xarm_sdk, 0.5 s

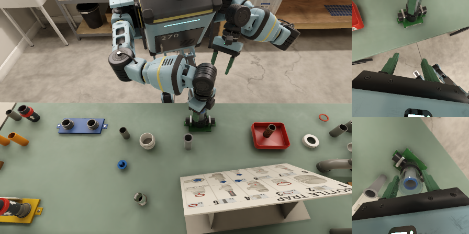R 587 -29 91, 0 0 -100, -63 78 0, 59. L 429 101 159, 31 -32 -90, -71 -70 0, 60. Base. Camera 980 -194 738, -53 8 -85, 23 97 -5
right.set_servo_cartesian([587.1, -29.0, 90.7, -180.0, -0.1, -141.3])
right.set_gripper_position(457)
left.set_servo_cartesian([429.1, 101.4, 159.1, -179.8, -26.5, -45.6])
left.set_gripper_position(463)
base.move(0.0, 0.0, 0.0)

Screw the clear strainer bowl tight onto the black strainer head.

right.set_servo_cartesian([586.9, -29.0, 90.6, -179.9, -0.1, -76.4])
left.set_servo_cartesian([429.3, 101.4, 159.2, -179.8, -26.5, -45.6])
